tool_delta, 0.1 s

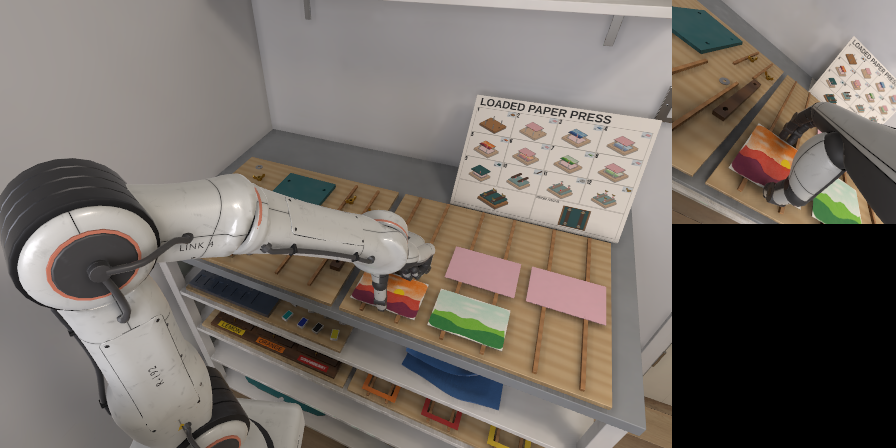R 88 701 593, 1 100 0, 44 -1 90, 88, tips 21 11 177, 34 121 178, 9 121 178, -14 57 94, -30 55 85. Base. Camera 742, -3 66 75, 100 5 0

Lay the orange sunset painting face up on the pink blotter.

R500500500500500500499t500500500i500498500m500499500r499500500l500500500
